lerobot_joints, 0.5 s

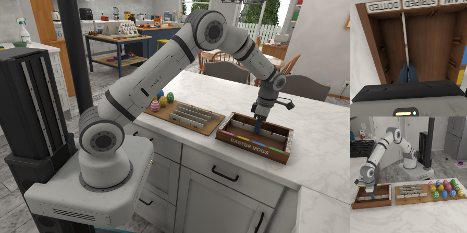R joints -33 43 80 0 57 55, 590 340 32, -1 0 -100, -39 -92 0, 3. Torso joints 508. Base. Camera 322 -434 475, -11 87 -48, 99 16 6
{"j1.pos": -32.6, "j2.pos": 42.9, "j3.pos": 80.1, "j4.pos": 0.2, "j5.pos": 57.3, "j6.pos": 55.3, "grip.pos": 3, "t1.pos": 508.3, "forward.pos": 0.0, "left.pos": 0.0, "turn_left.pos": 0.0}

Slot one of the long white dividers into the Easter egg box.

{"j1.pos": -32.7, "j2.pos": 43.1, "j3.pos": 80.2, "j4.pos": 0.3, "j5.pos": 57.0, "j6.pos": 55.3, "grip.pos": 18, "t1.pos": 508.3, "forward.pos": 0.1, "left.pos": 0.0, "turn_left.pos": 0.0}
